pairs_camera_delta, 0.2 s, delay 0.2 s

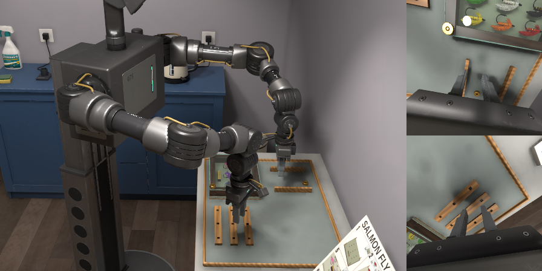R 114 257 1480, -1 88 48, -50 41 -76, 31. L 288 129 1726, -2 88 48, 7 -48 87, 34. Base. Camera 1850, 1 -88 -48

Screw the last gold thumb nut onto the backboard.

R: position x=+0 y=+0 z=+0 | L: position x=+68 y=-7 z=+15 rotation rx=+0.6 ry=-40.8 rz=-22.7
